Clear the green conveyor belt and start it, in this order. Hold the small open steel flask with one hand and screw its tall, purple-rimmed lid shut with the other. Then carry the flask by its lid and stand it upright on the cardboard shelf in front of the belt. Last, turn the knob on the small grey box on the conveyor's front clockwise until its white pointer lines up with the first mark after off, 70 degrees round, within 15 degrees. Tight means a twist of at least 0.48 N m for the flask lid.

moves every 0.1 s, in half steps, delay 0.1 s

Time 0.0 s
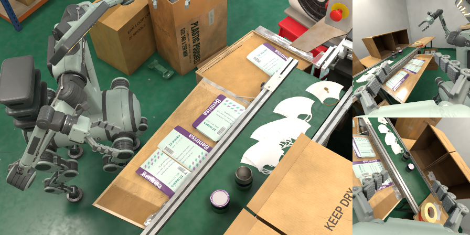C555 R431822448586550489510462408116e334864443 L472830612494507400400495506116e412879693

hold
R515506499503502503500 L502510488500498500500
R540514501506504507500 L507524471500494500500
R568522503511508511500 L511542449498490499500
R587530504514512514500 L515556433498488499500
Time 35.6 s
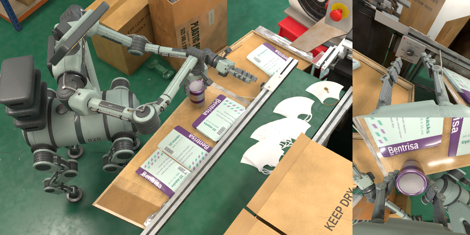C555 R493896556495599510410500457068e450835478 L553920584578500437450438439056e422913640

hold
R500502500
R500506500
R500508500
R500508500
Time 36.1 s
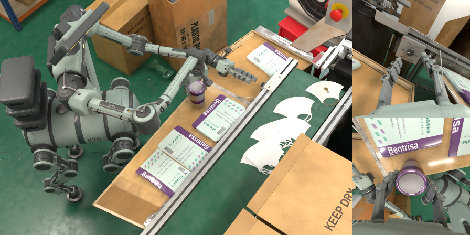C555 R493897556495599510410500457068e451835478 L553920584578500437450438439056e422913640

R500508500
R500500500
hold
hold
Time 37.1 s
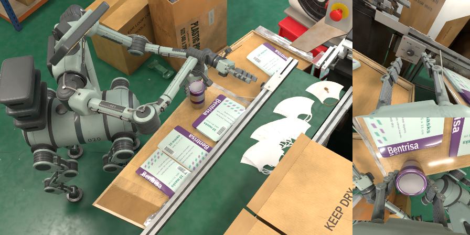C555 R493897556495599510410500457068e451835478 L554920584578500437450439439056e423912640

L538498474
R500500500 L535500475
L530500477
L522500483500500500460
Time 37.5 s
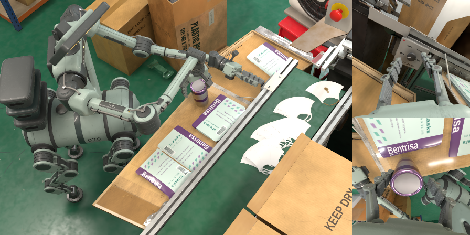C555 R493898556495599509410500457096e451835478 L561920578578499437450438439056e430906631

L511500489500500500460
L503500497502498501460
L502500501
hold
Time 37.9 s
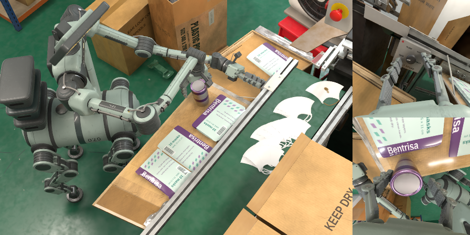C555 R493898556495599510410500457096e451835478 L564920576578500437450439438055e434902627

L500500500500500500460
L500498500500500500460
L500500500500500500471
hold
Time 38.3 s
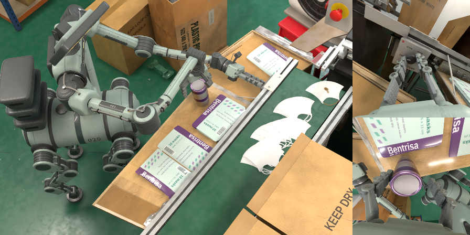C555 R493898556495599510410500457096e451835478 L564920576578500437450439438027e434902627

hold
R500496500 L500500500501500498500
R501474498501500496500 L500500500513500488500
R502448494502500490500 L500500500531500476500
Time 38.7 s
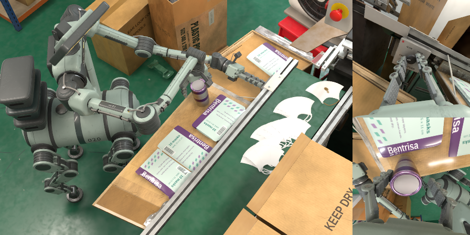C555 R493897556496599510410500457096e451835478 L564920576578500437450441437027e434902627

R495422492504500484500 L500500500547500462500
R485410490507500483500 L500500500559500452500
R468420490506500485500 L500500500566500446500
R456440492503500486500 L500500500569500445500
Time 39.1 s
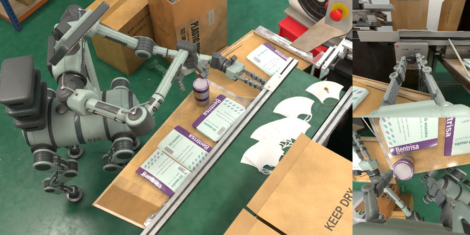C555 R491879554508599514410513458096e446829472 L564920576578500437438486423027e434902626

R460460493502500490500 L500500500564500450500
R472476495502500494500 L500500500556500455500
R486490499 L500500500543500465500
R496496500500500500500 L500500500528500477523
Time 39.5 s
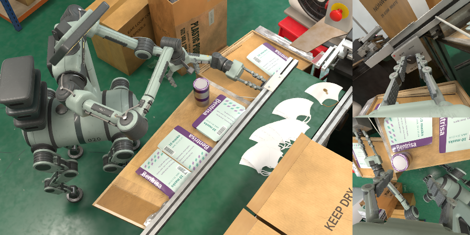C555 R483871552515598515411520458096e441826466 L564920576578500437443543430027e434902625

L499500502515500489500
hold
L500500500500500500500
R500502500
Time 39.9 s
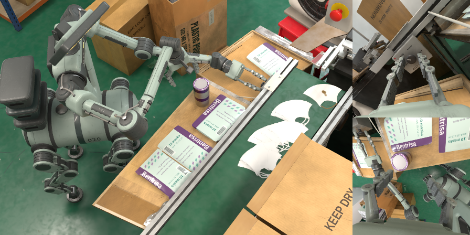C555 R483871552515598515411520458096e440826466 L564920577578500437447554435042e433902625

L500500500
L499500504
L487498512
L472496523
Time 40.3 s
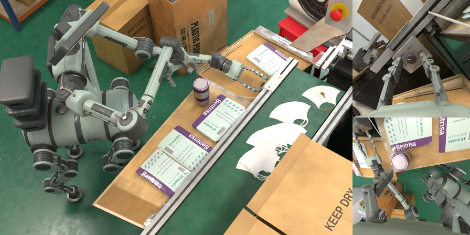C555 R483871552515598515411520458096e440826466 L563920577578500437447554434050e433902625

L456494536
L447490542
L449490538
L458492531
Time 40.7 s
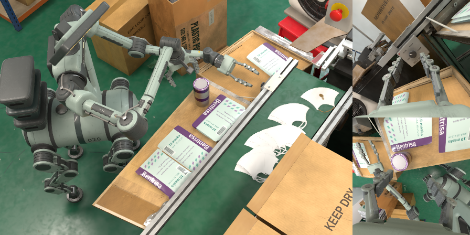C555 R483871552515598515411520458096e440826466 L553918585578500437447554434050e423912637

L469494524
L480496518
L491498507
L497500501
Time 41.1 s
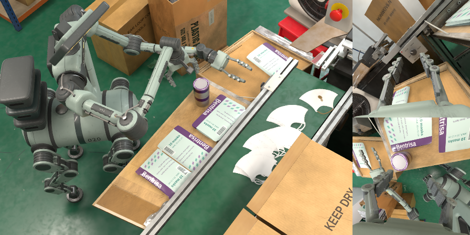C555 R483871552515598515411520458096e440826466 L547917590578500437447554434050e416916645

hold
hold
hold
hold
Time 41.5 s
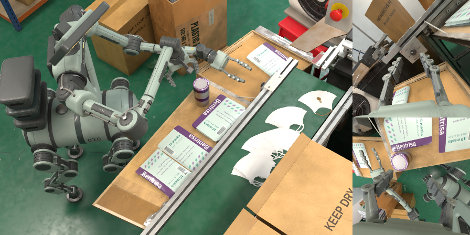C555 R483871552515598515411520458096e440826466 L547917590578500437447554434050e416917645

hold
hold
hold
hold
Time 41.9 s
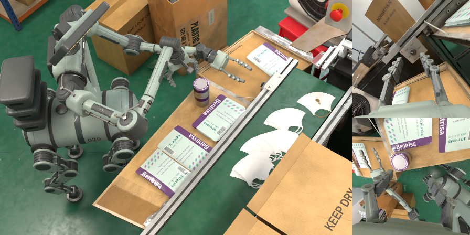C555 R483871552515598515411520458096e440826466 L547917590578500437447554434050e416917645

hold
hold
hold
hold
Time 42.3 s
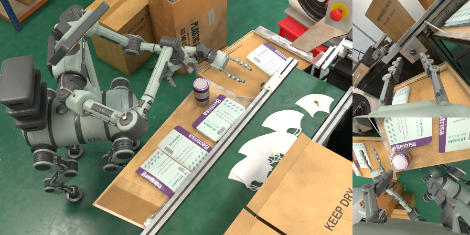C555 R483871552515598515411520458096e440826466 L547917590578500437447554434050e416917645

hold
hold
hold
hold
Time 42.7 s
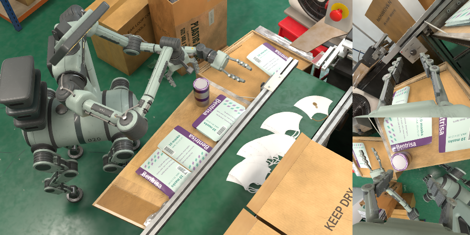C555 R483871552515598515411520458096e440826466 L547917590578500437447554434050e416917645

hold
hold
hold
hold
